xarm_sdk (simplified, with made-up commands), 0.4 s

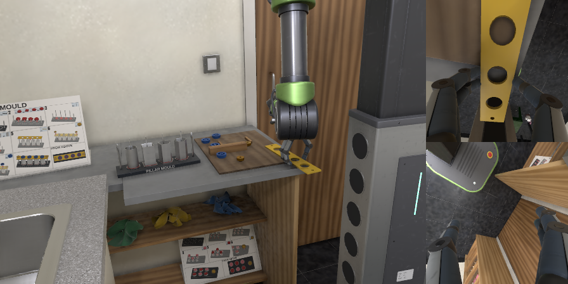R 179 -160 904, 26 16 -95, 72 62 31, 126, tips 0 -75 146, 12 74 147, -12 74 147. L 311 96 879, 0 0 -100, 19 -98 0, 50, tips 0 34 145, 12 -33 147, -12 -33 146. Base. Camera -814 583 1384, 93 -14 -33, -17 -98 -6
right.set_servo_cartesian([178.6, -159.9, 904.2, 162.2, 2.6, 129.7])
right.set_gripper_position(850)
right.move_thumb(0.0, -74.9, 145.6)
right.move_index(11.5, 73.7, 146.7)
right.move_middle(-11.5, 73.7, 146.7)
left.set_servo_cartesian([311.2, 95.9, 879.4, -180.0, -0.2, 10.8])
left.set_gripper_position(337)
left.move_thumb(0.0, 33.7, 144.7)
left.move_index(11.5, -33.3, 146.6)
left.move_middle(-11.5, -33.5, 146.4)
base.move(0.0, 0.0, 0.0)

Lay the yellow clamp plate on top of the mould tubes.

right.set_servo_cartesian([178.7, -159.8, 904.2, 162.2, 2.6, 129.7])
right.move_thumb(0.0, -74.8, 145.6)
right.move_index(11.5, 73.6, 146.8)
right.move_middle(-11.5, 73.6, 146.8)
left.set_servo_cartesian([314.5, 106.2, 913.7, -180.5, -0.1, 13.1])
left.set_gripper_position(238)
left.move_thumb(0.0, 9.4, 137.9)
left.move_index(11.5, -13.3, 141.7)
left.move_middle(-11.5, -14.5, 142.4)
